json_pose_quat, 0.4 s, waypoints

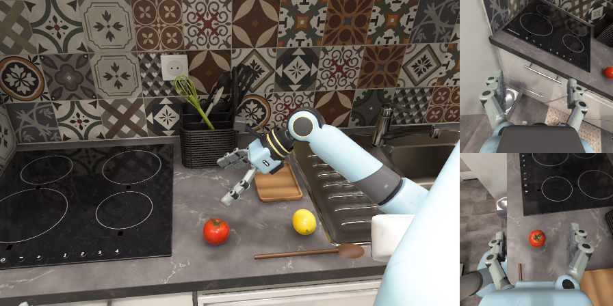R 524 -238 173, 56 47 -68, 65 -76 0, 104. L 594 258 159, 70 -47 -55, -42 -88 21, 104. Camera 88 289 718, 52 -65 -56, -78 -63 1
{"right": {"position": [0.524, -0.238, 0.173], "rotation": [0.137, -0.861, -0.315, -0.376], "gripper": 0.104}, "left": {"position": [0.594, 0.258, 0.159], "rotation": [0.197, 0.867, -0.146, 0.434], "gripper": 0.104}}

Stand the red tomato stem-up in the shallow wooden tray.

{"right": {"position": [0.524, -0.238, 0.123]}, "left": {"position": [0.594, 0.258, 0.109], "rotation": [0.196, 0.867, -0.146, 0.435]}}
